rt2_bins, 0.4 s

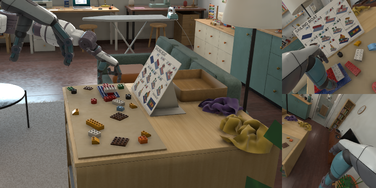R 631 -366 486, -1 0 -100, 100 0 -1, 119, tips 21 -14 152, 30 130 154, 6 130 155. L 712 637 95, 0 0 -100, -98 -21 0, 52, tips 21 -9 153, 21 -106 155, 9 -55 85. Base. Camera 909 -1314 736, -1 94 -35, 100 2 2

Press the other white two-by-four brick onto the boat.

0 128 128 128 128 128 128 0 128 128 128 128 128 128 128 128 128 151 73 126 129 129 40 145 128 128 128 128 128 128 128 129 134 128 128 128
